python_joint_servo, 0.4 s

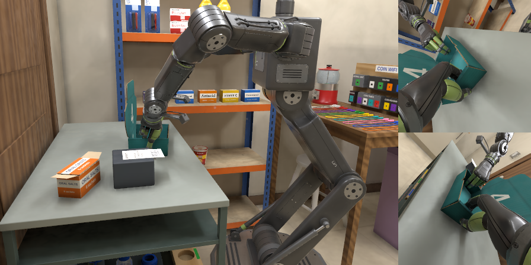R joints 87 36 -125 88 -14 16 68, 502 -74 36, 30 20 -93, -3 98 20, 14, tips 15 43 123, 24 73 125, 7 73 125, -10 43 56, -22 42 51. L joints 97 35 -139 90 -20 16 71, 498 141 23, 32 -1 -95, 8 100 2, 3, tips 17 -35 125, 24 -54 124, 5 -52 123, -10 -44 55, -22 -41 51. Torso joints 422. Base. Camera 342 1208 372, -2 -97 -26, -100 2 2
right.servo_j([1.525, 0.622, -2.184, 1.537, -0.244, 0.278, 1.189])
right.gripper.move(0.014)
right.move_thumb(0.015, 0.043, 0.123)
right.move_index(0.024, 0.073, 0.125)
right.move_middle(0.007, 0.073, 0.125)
right.move_ring(-0.010, 0.043, 0.056)
right.move_little(-0.022, 0.042, 0.051)
left.servo_j([1.691, 0.619, -2.423, 1.571, -0.348, 0.282, 1.245])
left.gripper.move(0.003)
left.move_thumb(0.017, -0.035, 0.125)
left.move_index(0.024, -0.054, 0.124)
left.move_middle(0.005, -0.052, 0.123)
left.move_ring(-0.010, -0.044, 0.055)
left.move_little(-0.022, -0.041, 0.051)
torso.move(0.422)
base.move(0.000, 0.000, 0.000)

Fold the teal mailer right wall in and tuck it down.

right.servo_j([1.646, 0.469, -2.370, 1.589, -0.241, 0.076, 1.286])
right.gripper.move(0.024)
right.move_thumb(0.014, 0.040, 0.123)
right.move_index(0.024, 0.079, 0.125)
right.move_middle(0.007, 0.079, 0.124)
right.move_ring(-0.011, 0.043, 0.056)
right.move_little(-0.022, 0.041, 0.051)
left.servo_j([1.634, 0.632, -2.386, 1.536, -0.343, 0.305, 1.219])
left.gripper.move(0.000)
left.move_thumb(0.019, -0.065, 0.112)
left.move_index(0.021, -0.044, 0.120)
left.move_middle(0.005, -0.043, 0.119)
left.move_ring(-0.010, -0.043, 0.056)
left.move_little(-0.021, -0.041, 0.051)
